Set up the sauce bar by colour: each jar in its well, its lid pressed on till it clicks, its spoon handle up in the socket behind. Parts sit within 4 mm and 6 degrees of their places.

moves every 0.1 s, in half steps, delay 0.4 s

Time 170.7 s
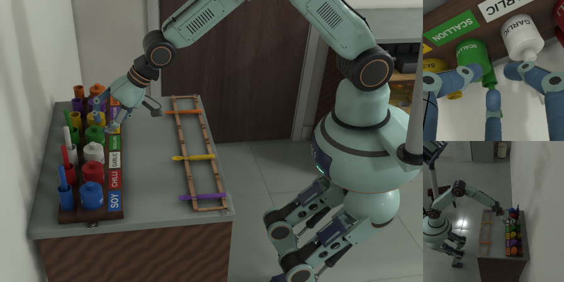C535 R441669503442581489436447444028t500478647i519510647m481511646e546566523

R594526491454558496500
R602524495454560496500
R608522497452560494500
R612520501454556494500
R616518503456554496500
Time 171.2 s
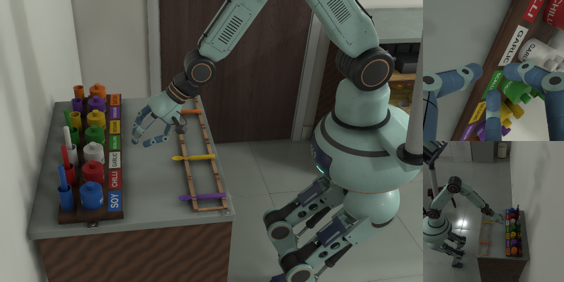C535 R467678501437576487423440520028t500477647i519510647m481511646e554559523

R604514505462546498500
R584512505470538498500
R550514503482522498500
R518512500494508498500
R502508500
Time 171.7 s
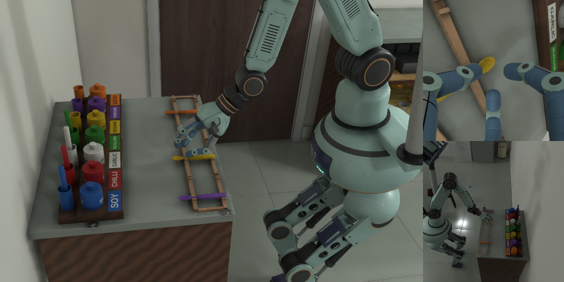C535 R495682501433573488443459571028t500477647i519510647m481511646e562554521

R500504500500500500500
hold
hold
R500508500
R502518500
